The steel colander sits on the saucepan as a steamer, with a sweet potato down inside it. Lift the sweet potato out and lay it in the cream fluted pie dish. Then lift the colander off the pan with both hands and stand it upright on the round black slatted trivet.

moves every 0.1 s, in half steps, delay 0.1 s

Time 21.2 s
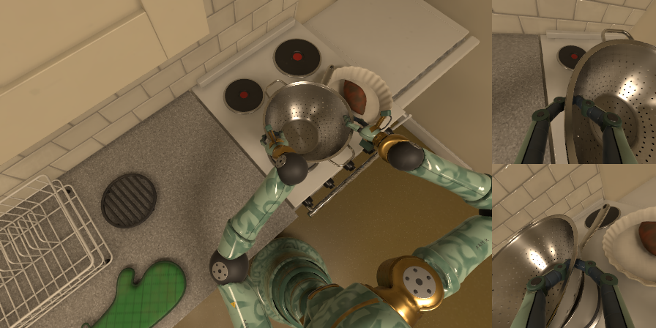C572 R565641326451537579585541534000t500495596i500504596e639634259 L511641315481563575592485537000t500505596i500498596e486638234

R500462496 L500464496
R500476496501498502500 L500476496
hold
hold
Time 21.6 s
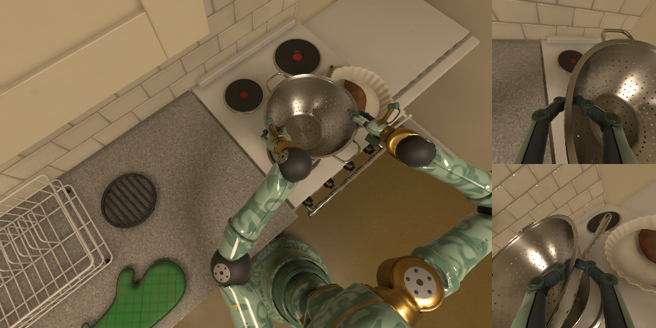C572 R565635326450537579584542534000t500495596i500504596e638634260 L511634314481563575592485537000t500505596i500498596e487634234

hold
R499482496 L499484496
R494466496 L493468494500498500500
R484456491501498502500 L483458489
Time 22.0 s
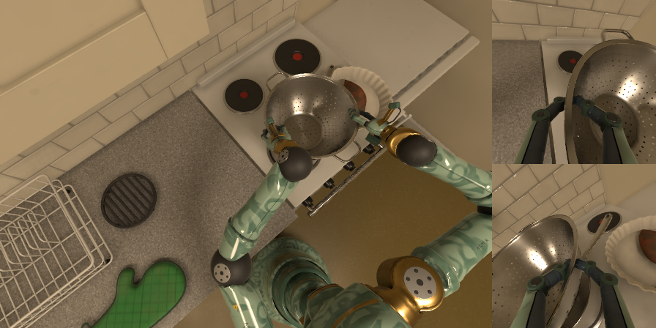C572 R565633326450537579584542534000t500495596i500504596e638634260 L511633315481563575592485537000t500505596i500498596e487633234

R470456488501496502500 L470458483500498500500
R449466483500494500500 L452468473500496500500
R433480480500494500500 L436478466500494500500
R421488476501492502500 L424490462501492502500
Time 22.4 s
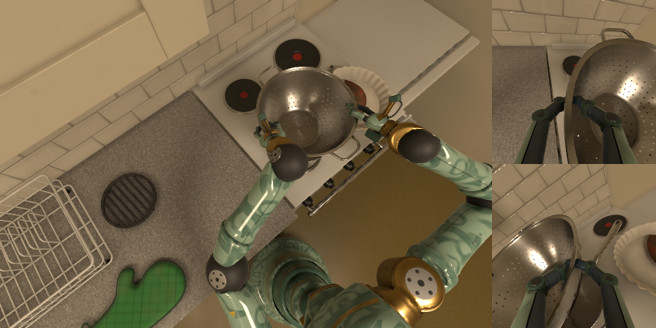C572 R558625324449537578584542536000t500495596i500504596e633635268 L505625312479564574591485538000t500505596i500498596e484628232

R416494474501492502500 L419496459501492502500e451516471
R413496472501492502500e431504555 L417498460500492500500
R413498472501490502500e431500549 L416500458500492500500
R413500472502490499500 L418500458500492500500
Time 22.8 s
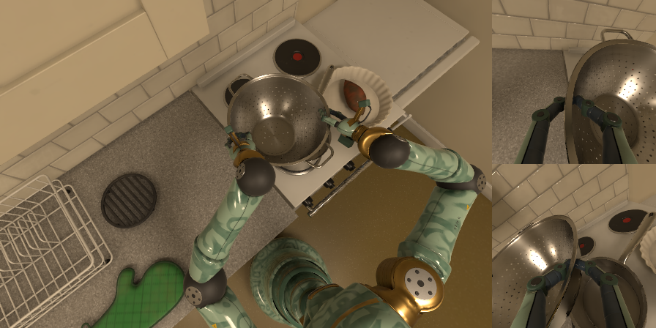C572 R540624320445537575581542540000t500495596i500504596e620637280 L487624304474563573589485544000t500505596i500498596e473631225

R413504472502492499500 L416504458500492500500
R413506472501492502500 L417506460500492500500
R413510472501490502500 L419510459500492500500
R414510474500490500500 L419512459500492500500
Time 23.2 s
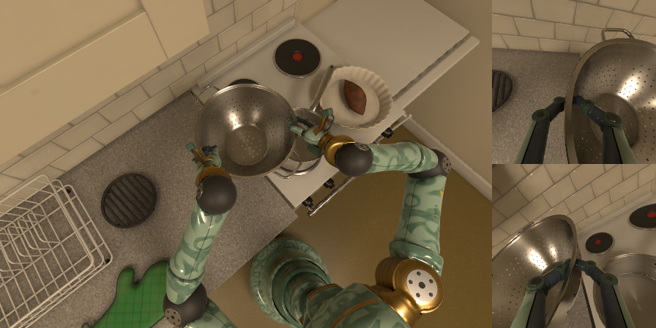C572 R521626315440536572579542545000t500495596i500504596e603637289 L469626296470563571586485549000t500505596i500498596e464634217

R414512474500492500500 L419514459500492500500
R415514472501492502500 L419514459500492500500
R415516472501492502500 L419516459500492500500
R416516474501492502500e425502500 L422516461502492499500
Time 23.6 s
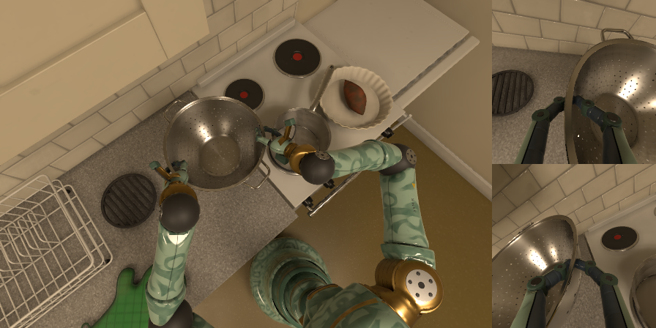C572 R502629311436536568576542550000t500495596i500504596e586639293 L451629289466564569583485554000t500505596i500498596e457637207

R416518475501490502500 L422518461502492499500
R416518475500490500500 L422520461500492500500
R418520475500492500500 L422520463500492500500
R418522475501492502500 L424522462500492500500
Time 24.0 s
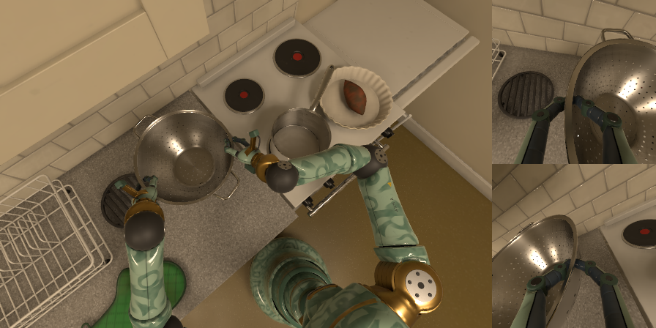C572 R483633306432536564573541554000t500495596i500504596e570639292 L434633281462563568580485559000t500505596i500498596e452640198

R418522475501492502500 L424522462501492502500
R418522475499492503500 L425522464501494502500
R419522477499492503500 L425522464500494500500
R419522477500490500500 L427522463500492500500t500477483i500530471
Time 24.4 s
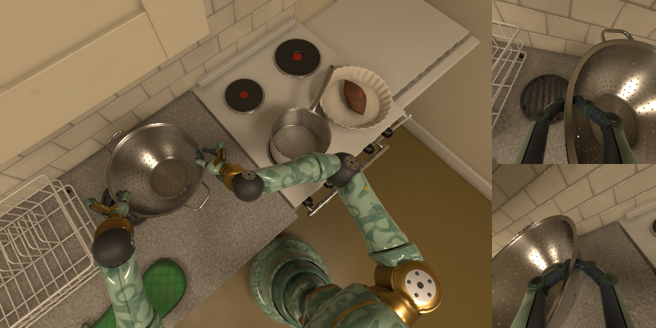C572 R464639301429536560570542558000t500495596i500504596e554641287 L416638273459563566576485563000t500505596i500498596e450642192

R421522478500492500500 L429522464500492500500
R426520478501492502500 L432522465500492500500
R433518480501492502500 L438520470501494502500
R443516483501494502500 L447516473501494502500
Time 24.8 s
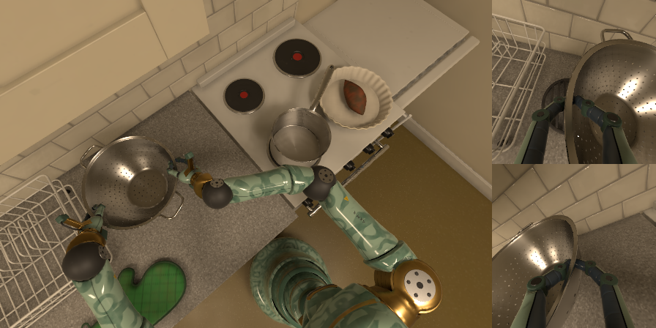C572 R446644296426536556567541562000t500495596i500504596e540642279 L400644266455563563573485567000t500505596i500498596e449643189

R450514486501494502500e454488455 L455514476500494500500
R460510489e459482458 L465510481
R471504491499496503500 L474508486498498501500
R487502494 L488504490
